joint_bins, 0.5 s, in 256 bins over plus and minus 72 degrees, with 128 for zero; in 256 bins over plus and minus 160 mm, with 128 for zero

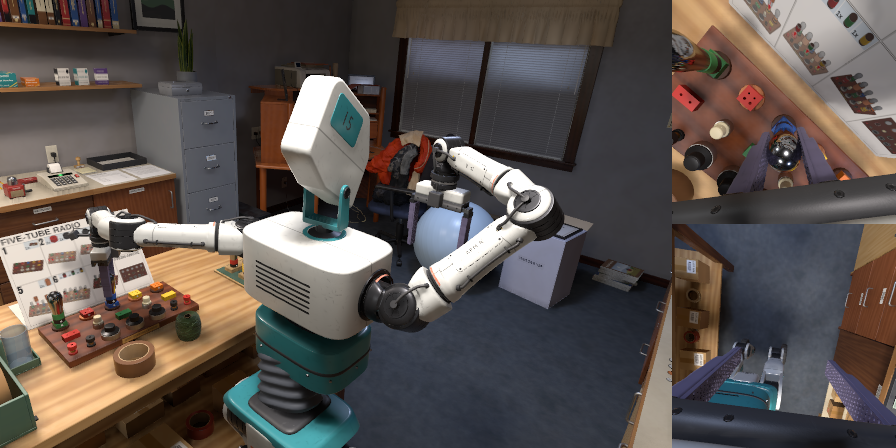R joints 148 36 -108 104 -42 97 -117, 341 -151 405, 0 0 -100, 0 -100 0, 128. L joints 86 139 -100 64 -82 79 -114, -121 751 95, 0 1 -100, 61 79 0, 40. Torso joints 388. Base. Camera -658 -615 884, 73 58 -37, 64 -77 5

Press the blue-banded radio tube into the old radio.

128 129 128 128 128 128 128 255 126 129 130 130 129 129 129 2 128 128 128 128
